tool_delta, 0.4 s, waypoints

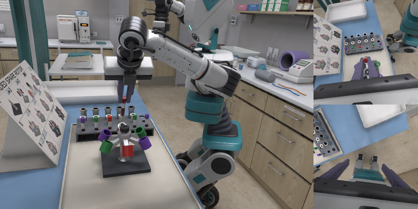R 24 205 1198, 0 100 0, 26 0 97, 128. L -90 264 703, -15 83 54, 97 0 26, 15. Base. Camera 486, 2 37 93, 100 -6 0

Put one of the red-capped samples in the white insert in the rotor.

R500500500500500500500 L461497500500511500485
